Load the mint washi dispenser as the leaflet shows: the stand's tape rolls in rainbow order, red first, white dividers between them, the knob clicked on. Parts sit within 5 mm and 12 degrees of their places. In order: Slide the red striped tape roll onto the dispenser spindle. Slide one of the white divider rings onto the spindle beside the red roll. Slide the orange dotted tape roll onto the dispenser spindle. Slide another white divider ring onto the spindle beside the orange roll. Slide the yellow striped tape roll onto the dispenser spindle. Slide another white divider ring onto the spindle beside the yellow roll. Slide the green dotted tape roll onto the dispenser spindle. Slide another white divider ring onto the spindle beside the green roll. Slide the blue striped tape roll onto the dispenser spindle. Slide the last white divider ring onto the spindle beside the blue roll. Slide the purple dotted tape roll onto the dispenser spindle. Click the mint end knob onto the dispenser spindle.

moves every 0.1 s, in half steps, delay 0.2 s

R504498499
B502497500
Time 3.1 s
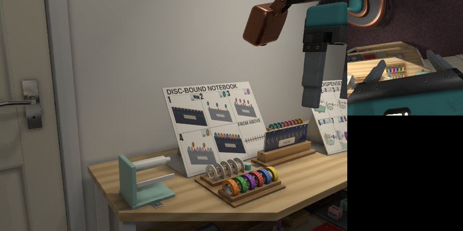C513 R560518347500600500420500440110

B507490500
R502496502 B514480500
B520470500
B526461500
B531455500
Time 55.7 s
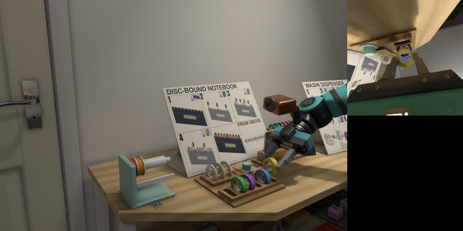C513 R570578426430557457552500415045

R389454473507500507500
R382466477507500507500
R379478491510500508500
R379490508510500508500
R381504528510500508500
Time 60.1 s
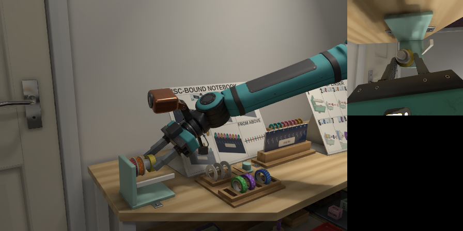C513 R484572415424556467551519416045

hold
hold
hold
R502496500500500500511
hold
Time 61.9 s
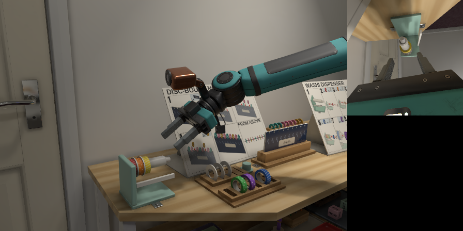C513 R500559422427560466551515415062

R614532532494500481500
R607536531495502483500
R596536527496500487500
R579530522496500491500
R560524518499500492500
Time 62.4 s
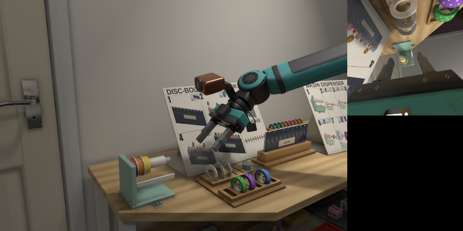C513 R527565430435567464551504414062

R541514511
R526510508
R517506505
R513502502
R508498501
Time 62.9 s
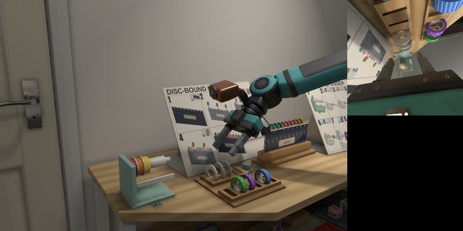C513 R538570433438570463552501414062

hold
hold
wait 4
R504512499
R504528499498500500500
R504544499
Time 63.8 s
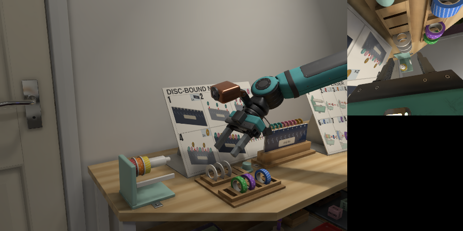C513 R539571433438570463552501414062

R502548500
R504544499
R502536500
R504526499
R502520500
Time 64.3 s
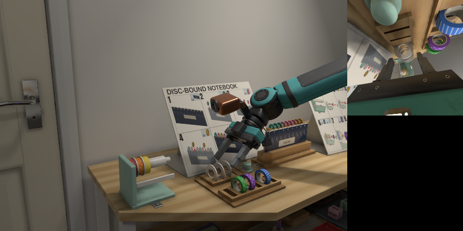C513 R539580433438569463552500414062

hold
R502502500
hold
R504496499500500500497
hold
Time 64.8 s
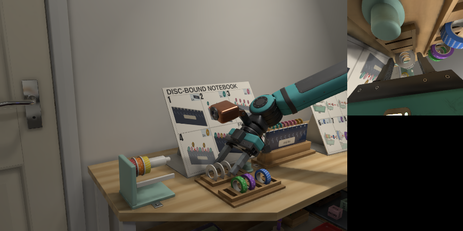C513 R539585433438569463552500414062

R502496500500500500497
R502496500500500500497
R502498500500500500497
R502496500500500500497
R502496500500500500497
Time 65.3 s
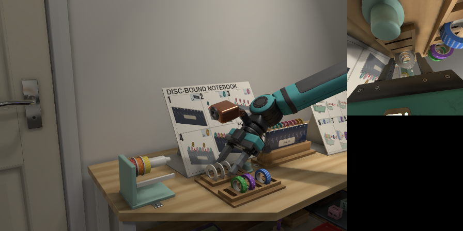C513 R539585433438569463552500414056

R502496500500500502497
R502498500500500502497
hold
hold
hold
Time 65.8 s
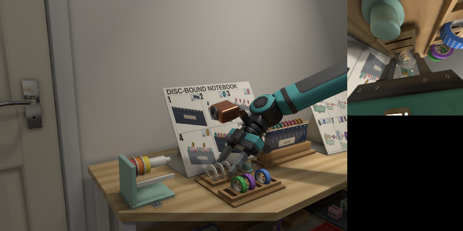C513 R539585433438569463552500414051

R502478500
R502454500
R496422499
R485406497502500502500
R456408494509500504500
R427424491512498508500
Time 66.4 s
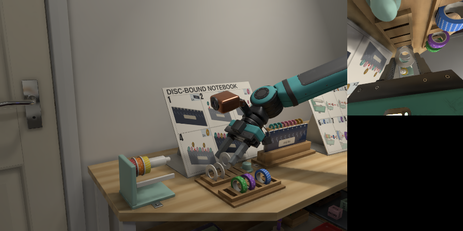C513 R538576433438569463552500414051

R403456489514498510500
R392486487516500509500
R397508480514500510500
R408518472512500510500
R428520472508500509500
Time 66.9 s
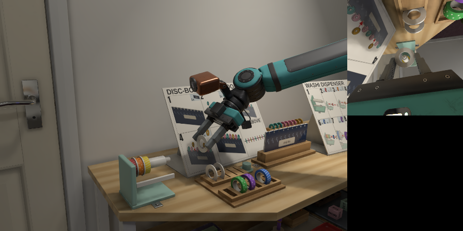C513 R521564431435569469552511415051

R447514475505500505500
R468508481
R481504485
R490502492
R495500495
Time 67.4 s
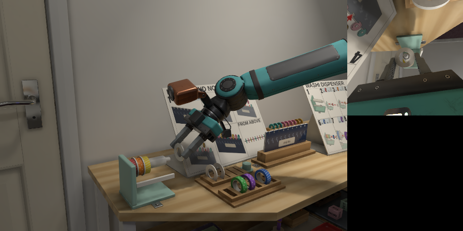C513 R503568425432568473552518416051

R498498498
R500498498
hold
hold
R502496500
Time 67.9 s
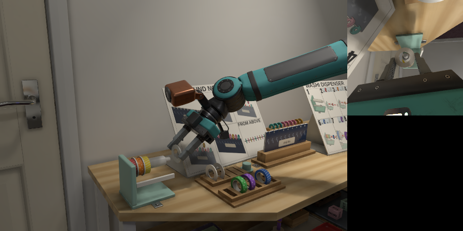C513 R502569424432568473552518416051

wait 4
R489506494500502502500
R477514488
R469516483
R471506483
R472498483
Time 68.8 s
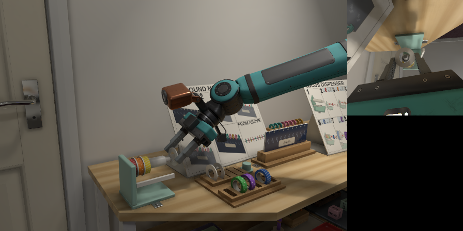C513 R499571423431568474551519416051

R474498482
R468496479
R463494474500500502500
R456496471
R456496471
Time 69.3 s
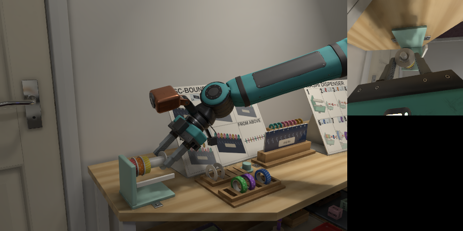C513 R491572419431568474551519416051

R466496478
R477496484
R488496492
hold
hold
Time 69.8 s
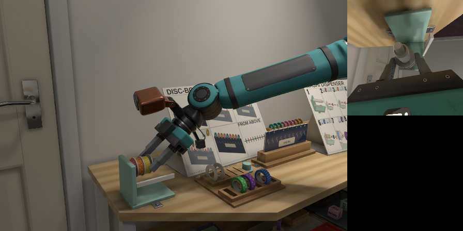C513 R482572414431568474551519416051

hold
R502496500500500500511
hold
hold
hold
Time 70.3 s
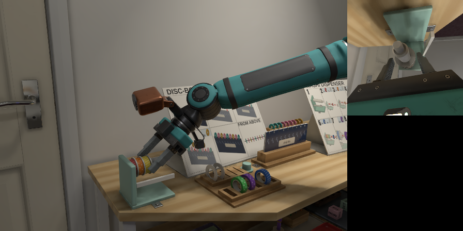C513 R482572413431568474551519416061

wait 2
R516480507
R531462515
R553438525
R570428528498500500500
R593440522494500499500
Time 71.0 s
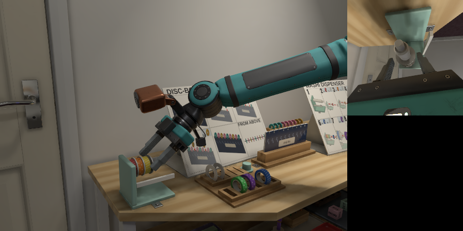C513 R484570415431568474551519416062

R611460508489500498497
R620486490487500496500
R621506482487498494497
R620524478485498495500
R618532477485498497500
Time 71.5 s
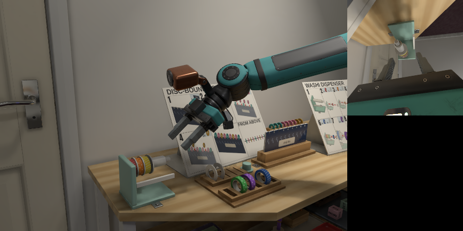C513 R506558418431566470551514415059

R613536475487500496500
R604536479489500496500
R587532484
R567524488495500497500
R547516490
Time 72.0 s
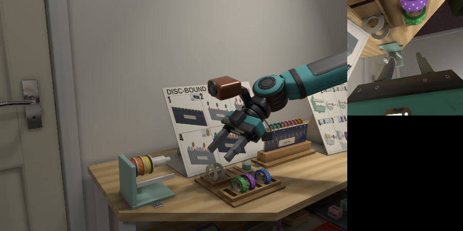C513 R533566412433564462551503414057

R531510492
R520504496
R512502498
R508500499
R506500499
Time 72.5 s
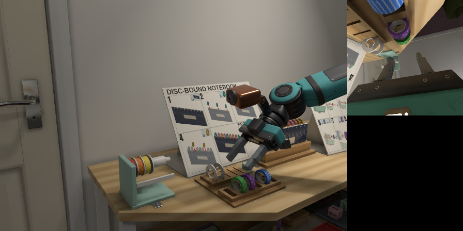C513 R543570410434564461551500414057

hold
hold
R502496500
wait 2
R502512500
R502528502498498500500
R502544502
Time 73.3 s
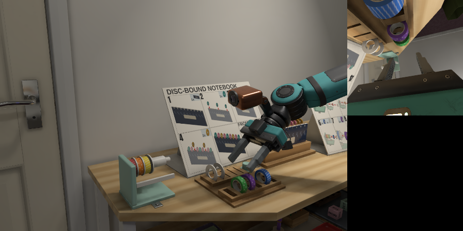C513 R544571410434564461551500414057

R502548502
R504544499
R502536500
R502526500
R502520500
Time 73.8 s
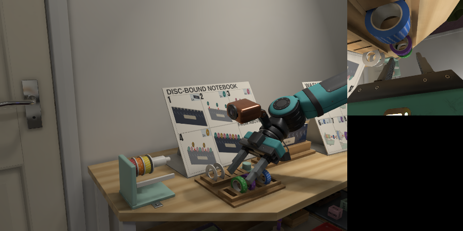C513 R544581410435564460552500415057

R504510499
hold
hold
R502496500500500500497
hold
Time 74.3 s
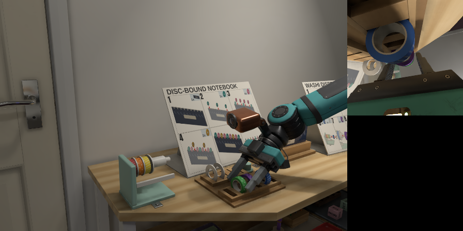C513 R544586410435564460552500415057

hold
R502496500500500502497
hold
R502496500500500500497
hold
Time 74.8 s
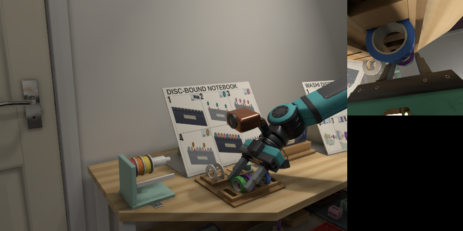C513 R544585410434564460552500415051

R502498500500500500497
hold
R502498500500500500497
R502496500
hold
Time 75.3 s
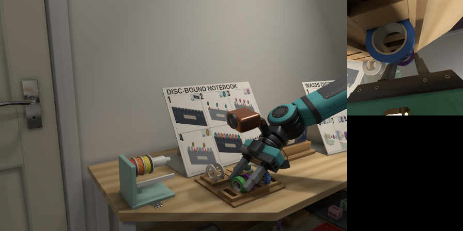C513 R544586410435564460552500415045

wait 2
R502474500
R500448500
R493416505502500502500
R480402514505500503500
R453406533509500506500
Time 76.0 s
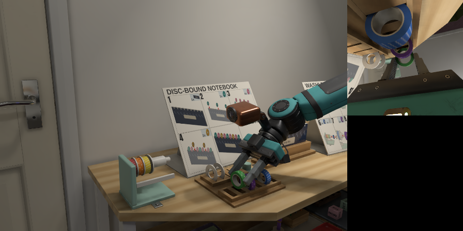C513 R544581410435564460552500415045

R428424552512500508500
R406454566512500508500
R399480569514500510500
R397504561514502510500
R400520544512502510500
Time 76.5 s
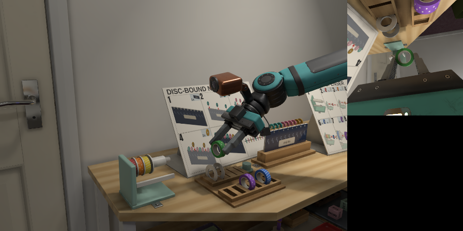C513 R529563421432564465552509415045

R412526520510502508500
R431524498507500507500
R455514486
R471506485
R484502491
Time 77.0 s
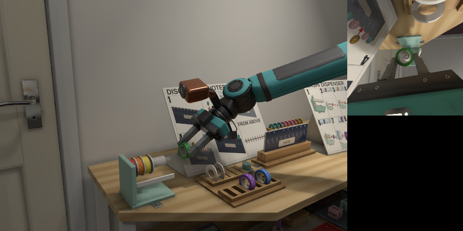C513 R507568428428563471551519416045

R491500494
R497498496
R499496496
hold
hold
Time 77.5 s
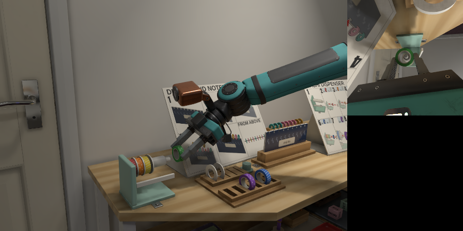C513 R504569426428563471551519416045

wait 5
R491506494
R477514488
R471516483
R471508485
R475500484
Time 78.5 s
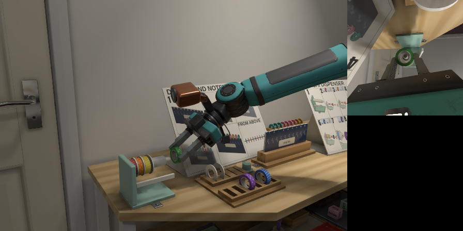C513 R502571425428563471551519416045

R474496482500500500500
R470496479
R466498478
R461496475
R463496474
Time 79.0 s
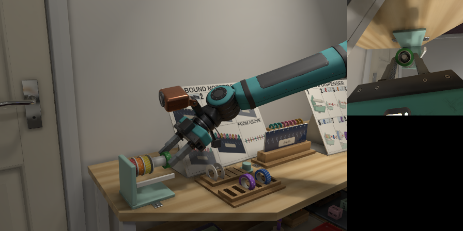C513 R494572421428563471551519416045

R467496477
R479496484
R488494492
hold
hold
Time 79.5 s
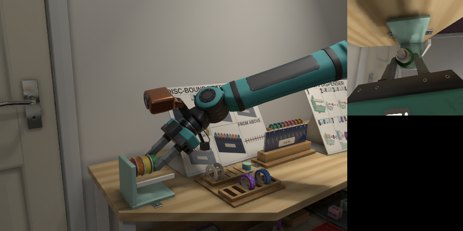C513 R486572415428563471551519416045

hold
R504496499500500500511
hold
hold
hold
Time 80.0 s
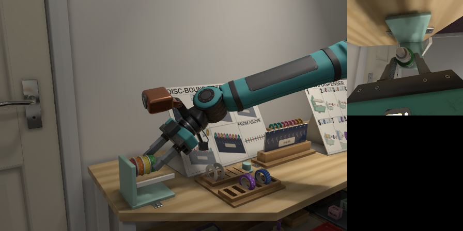C513 R485572415428563471551519416048

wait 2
R514482508
R529464517
R550440528498500500500
R567430535495500497506
R588440537493500493500
